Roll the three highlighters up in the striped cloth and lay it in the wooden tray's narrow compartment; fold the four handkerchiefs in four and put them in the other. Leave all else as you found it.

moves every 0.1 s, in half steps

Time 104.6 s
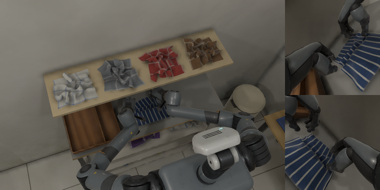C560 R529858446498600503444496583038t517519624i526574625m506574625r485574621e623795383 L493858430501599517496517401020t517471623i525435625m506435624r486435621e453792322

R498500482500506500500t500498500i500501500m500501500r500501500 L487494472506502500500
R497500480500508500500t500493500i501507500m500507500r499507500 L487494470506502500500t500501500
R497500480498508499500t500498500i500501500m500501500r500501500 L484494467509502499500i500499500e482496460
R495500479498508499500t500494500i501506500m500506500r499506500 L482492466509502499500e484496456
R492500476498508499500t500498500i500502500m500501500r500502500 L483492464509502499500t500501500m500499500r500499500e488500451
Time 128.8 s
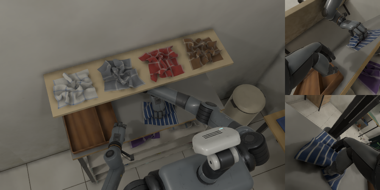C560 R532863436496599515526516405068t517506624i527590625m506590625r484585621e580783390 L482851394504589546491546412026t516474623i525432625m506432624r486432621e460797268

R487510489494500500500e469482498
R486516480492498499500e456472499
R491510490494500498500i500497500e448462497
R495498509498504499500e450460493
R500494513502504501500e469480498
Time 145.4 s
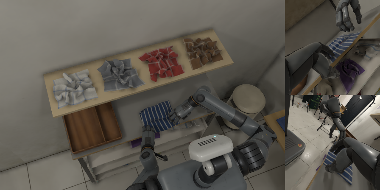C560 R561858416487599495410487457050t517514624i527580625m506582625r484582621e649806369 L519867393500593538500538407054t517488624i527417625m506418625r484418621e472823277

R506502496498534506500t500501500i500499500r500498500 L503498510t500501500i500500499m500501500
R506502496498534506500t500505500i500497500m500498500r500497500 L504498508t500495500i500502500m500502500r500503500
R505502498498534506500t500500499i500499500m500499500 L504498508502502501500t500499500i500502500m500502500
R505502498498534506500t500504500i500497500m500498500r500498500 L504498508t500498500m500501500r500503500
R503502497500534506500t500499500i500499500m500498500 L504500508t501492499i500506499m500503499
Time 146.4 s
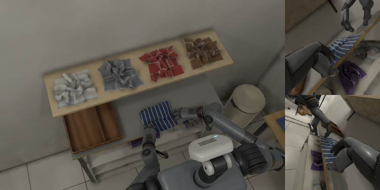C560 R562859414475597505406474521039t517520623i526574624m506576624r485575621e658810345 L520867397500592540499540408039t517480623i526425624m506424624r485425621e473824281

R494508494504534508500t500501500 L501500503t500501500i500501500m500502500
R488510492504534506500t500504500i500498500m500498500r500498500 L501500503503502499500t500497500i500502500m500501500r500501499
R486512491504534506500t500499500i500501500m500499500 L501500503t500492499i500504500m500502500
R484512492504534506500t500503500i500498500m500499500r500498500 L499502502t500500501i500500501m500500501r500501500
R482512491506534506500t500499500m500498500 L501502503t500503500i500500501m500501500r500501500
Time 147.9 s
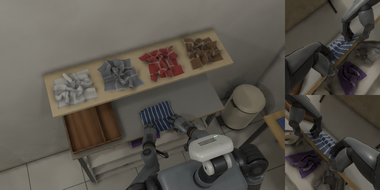C560 R553868411473591533442458570032t517523623i526571624m506571624r485571621e622824302 L521868399500591541498541409031t517477623i526429624m506429624r485429621e475825281

R499500502e504502506 L499500502501498498500
R498502506e509504510 L498500506
R498504506e509504512 L497502508
R498504506500502500500e507502509 L497500508502500501500
Re504500506
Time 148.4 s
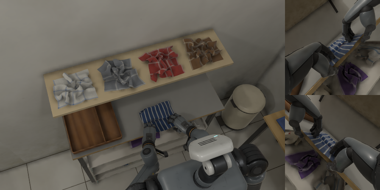C560 R553869412474591533443458570032t517522623i526571624m506571624r485571621e623825304 L520869400500591542499542409031t517477623i526429624m506429624r485429621e475825282

hold
hold
hold
R500502500 L500502500
L500504500
R500502500 L500504500
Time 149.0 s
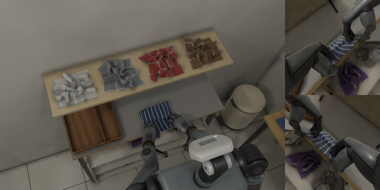C560 R553869412474591533443458570032t517522623i526571624m506571624r485571621e624825304 L520869400500591542499542409031t517477623i526429624m506429624r485429621e475825282

R500502500
L500504500
R500504500
hold
Lm500500501
hold
Rm500500501
L500504500
L501504498
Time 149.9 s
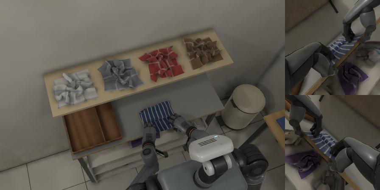C560 R553869412473590533443457570032t517522623i526571624m506571624r485571621e623825304 L520869400500590543499543410032t517477623i526429624m506429625r485429621e475825282

R501504496 L501504496
R503504492 L503504492
R501504490 L504504489
R502502488m500499500 L504502489
R504502489 L504502489
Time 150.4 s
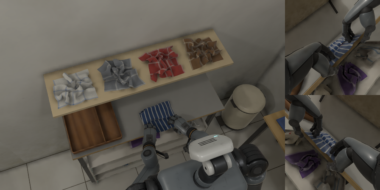C560 R553869410473590533443457570033t517522623i526571624m506573625r485571621e624824302 L521869398500590543499543410033t517477623i526429624m506427625r485429621e476825280

R505504491m500498499 L503504491m500503499
R503504492m500497499 L503504492
Rm500496499 Lm500504498
Lm500505498
Rm500495499 Lm500505499
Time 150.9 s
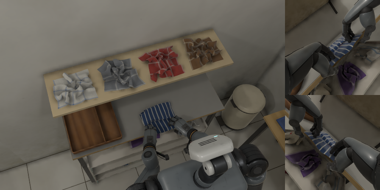C560 R554869409473590533443457570034t517522623i526571624m506573625r485571621e624823301 L522869397500590543499543410032t517477623i526429624m506428624r485429621e476825279

L500502500
R502502501499500502500
R502500501502498505500m500495498 L501500498504498499500m500504499
R502498501506498506500 L501500498511498500500
R503498499511500510500m500497499 L501500498517500500500
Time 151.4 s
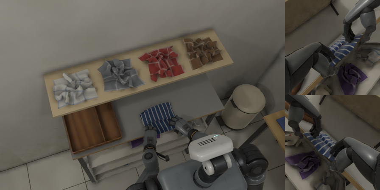C560 R554869409469588536444453568031t517522623i526571624m506568623r485571621e626823301 L522869397500588548500548412030t517477623i526429624m506432624r485429621e478825277

R503500499516500514500m500501501 L498500499522500499500m500500501e523502476
R502504501518500515500m500503501 L498504499522500497500m500498501
R500506500518500515500m500503501 L499508502522500499500m500497501
R500508500518500515500 L499510504523500500500
R500508500518500515500 L497508503523500500500
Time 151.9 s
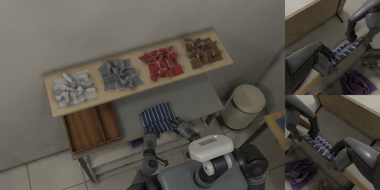C560 R554870409458576550452435558032t517522623i526571624m506571624r485571621e629822300 L521870398500576565500565424031t517477623i526429624m506429625r485429621e479825275

R498508499515500512500 L497506501519500500500
R498506499510500508500 L499504502513500498500
R500502500505500504500 L499502502507500498500
hold
hold
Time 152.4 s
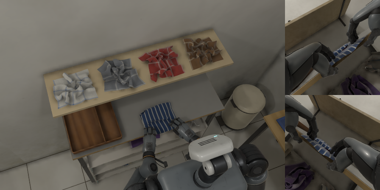C560 R553871409454570555455428554032t517522623i526571624m506571624r485571621e630822302 L521871398501570572500572430032t517477623i526429624m506429625r485429621e474824279

R497500501t500501500i500499500 L501498504m500501500r500502500
R496498505t500503500i500498500m500499500r500498500 L500498506502502501500t500496500i500502500m500502500r501506500
R495496507502502501500t500501500i500499500m500498500 L499496510t500499500r500502500
R493496508t500502500i500499500m500499500r500497500 L499496510499500502500t500497500r500504500
R494496504t501507499i500496499m500497499 L500496506499500502500t500491498i500505499m500503499r500503500
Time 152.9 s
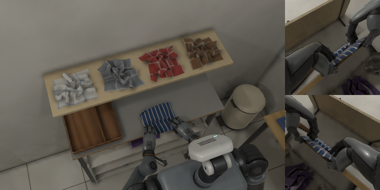C560 R552870411454569556456428554029t517524623i526570624m506569624r485569621e628823302 L521870400501570572499572430027t517475623i526431624m506431625r486433621e474824280

R499496502t500503500i500496500m500497500r500497500 L501496503t500497500i500503500m500503500r500501500
R502496501t500502500i500499500m500499500 L501494503t500497500m500502500r500503500
R500496500498500499500t500506499i500497500m500498500r500495500 L499494502t500496500i500501500m500501500r500503500
R500496500t500501501i500498501m500497501r500498500 L500496500498500499500t500494499i500502500m500502500r500504500
R501496498498500499500t500501500i500498500m500499500r500497500 L500496500t500493499i500503500
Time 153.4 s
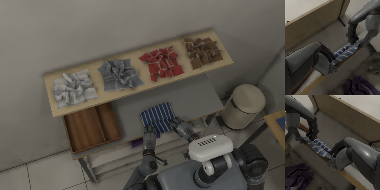C560 R552869411455570555456429554019t517530623i525565625m506566625r486564621e628822302 L521869400501570571499571430021t517473623i525435624m506434624r486438621e474824280

R501496498t500503499i500497499m500498499r500497500 L501496498497500501500i500502500m500502500r500502500
R501496498499500497500t500507499i500495499m500497499r500495500 L501496498497500501500t500494499i500502500m500502500r500502500
R501496498497500497500t500507498 L500496500498500499500t500494499i500502500m500502500r500502500
R501496498t500499501i500498501m500497501r500499500 L500496500498500499500m500502500r500502500
R501496498498500499500i500502501m500501501r500499500 L501496498t500495499i500502500m500502500r500502500
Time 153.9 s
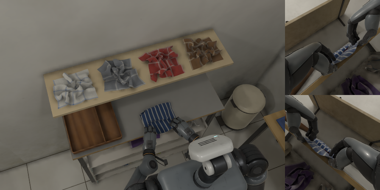C560 R552868410456572554455430556011t517535622i525561624m506562624r486560621e628822301 L521868400501572570499570428014t517469623i525438624m506437624r486441621e475825278

Rt500501500i500499500m500499500r500499500 L501496498498500499500t500495499i500502500m500502500r500502500
R501498498498500499500t501510497i500494498m500497499r500497500 L501498498497500501500t500495499i500502499r500502500
Rt500502501i500495500m500495500r500498500 L503498499497500501500i500502499m500502499
R501498498499500497500 L503498499t500496499r500502500
Rt499497502i500498501m500496500r500497500 L501498498498500499500r500501500
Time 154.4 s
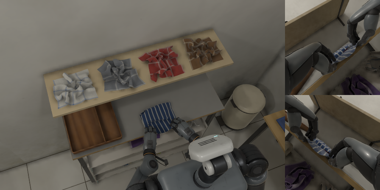C560 R553867410457573553454432557005t517536623i524557625m506558625r486557621e628822300 L522867399500573568499568427008t517464622i525441623m506440624r487443621e476825277

R501498498498500499500t500502501i500496500m500495500r500495500 L501498496
R501498496498500499500t500504500i500495500m500495500 L501498496498500499500
Rt500505500i500495500m500495500r500495500 Li500501500m500501500
R501500498498500499500t500505500i500495500m500495500r500495500 Lt500498500
Rt500506500i499494499m500495500r500495500 Lt500503502i500498501m500500501r500502500
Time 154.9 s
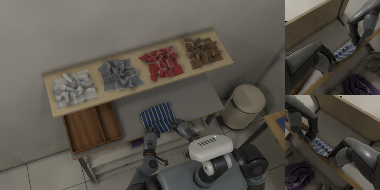C560 R553867409457574552453433558000t517538624i524553626m506552625r487550621e628821299 L522867398501574567499568426004t517462622i525441623m506441624r487444621e477825276

Rt500507500m500495500 Lt500501502i500501501m500503501r500505500
Rt501508498m500497499 Lt500500501
Rt502517494i499489496m500494497 Lt500496500i500504500m500505500r500505500
Rt503524490i499485494m500491495 Lt500495500i500504500m500505500r500505500
Rt504526490i499485494 Li500504500m500505500
